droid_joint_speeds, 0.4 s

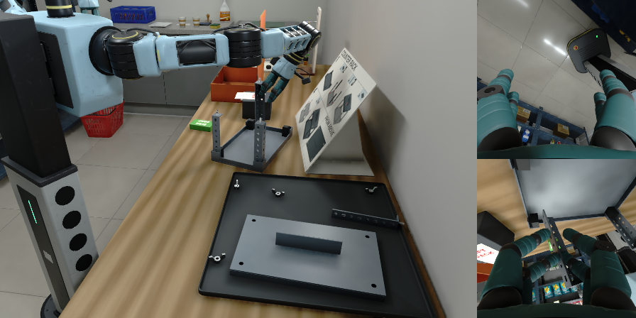R joints 96 55 -101 56 -58 103 -8, 495 -376 1012, -28 42 -86, -95 -24 20, 15, tips 19 -15 131, 19 16 132, -19 11 130, -19 -2 126. L joints 153 74 -116 128 -55 107 -64, 311 267 1174, 0 0 -100, -48 -88 0, 112, tips 19 66 131, 19 -66 131, -19 -66 131, -19 66 131. Torso joints 714. Base. Camera -480 -967 1404, 71 51 -49, 59 -81 0

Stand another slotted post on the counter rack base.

[0.00, 0.01, 0.00, -0.01, 0.00, 0.00, -0.02, 0.87, 0.000, 0.000, 0.000, 0.000, 0.000, 0.000, 0.000, 0.000, 0.000, 0.000, 0.000, 0.000, 0.00, -0.02, 0.01, 0.01, 0.02, -0.01, 0.02, 0.00, 0.000, 0.000, 0.000, 0.000, 0.000, 0.000, 0.000, 0.000, 0.000, 0.000, 0.000, 0.000, 0.000, 0.006, 0.007, 0.308]
